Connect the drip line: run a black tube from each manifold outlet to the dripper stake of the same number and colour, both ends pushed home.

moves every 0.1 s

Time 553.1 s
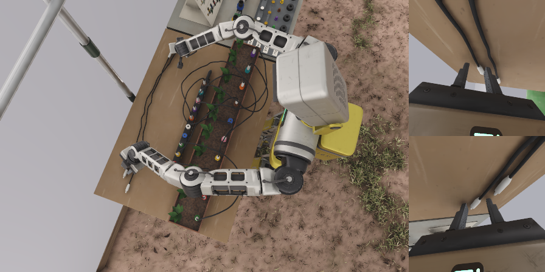C578 R465786427481581555402490482043e539707396 L406785266450582470563510423035e489708250

L500505501
hold
hold
R500503499500500500460
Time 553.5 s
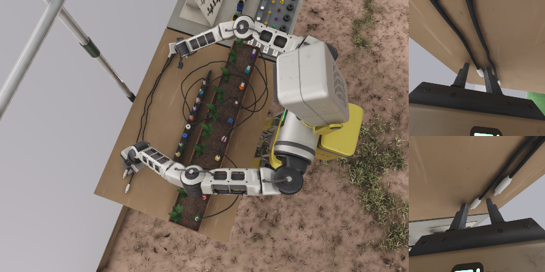C578 R465786427481581555402490481043e539707396 L406786266450581470563510423035e489709251

R500503499500500500460
R499502499499500500469
hold
hold
hold
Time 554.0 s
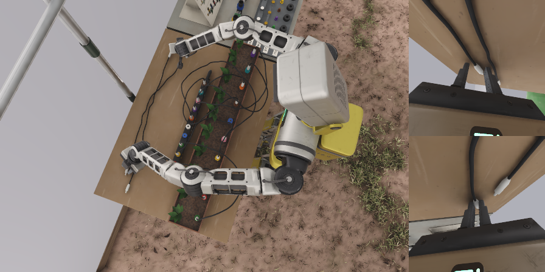C578 R465786427481581555402490482011e539707395 L406786266450581470563510423035e489709251

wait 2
L499501499
L499501498
L498501497
L498501496
